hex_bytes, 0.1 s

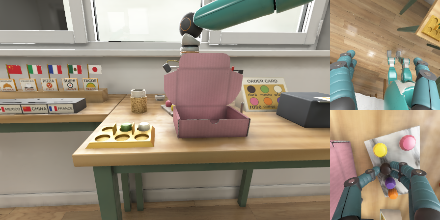R 76 136 507, 0 100 0, -15 0 99, 22, tips 0 -20 146, 12 19 147, -12 19 147. L -327 -75 135, 0 100 0, 92 0 39, 126, tips 0 75 145, 12 -74 147, -12 -74 147. Base. Head -23 18. Camera 169, 0 30 95, 100 0 0

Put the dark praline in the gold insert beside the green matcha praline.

8028007E4800800800F258008247F78007ED7F68007ED7F6800800800800800800000800800800800800800800800800800800800800800
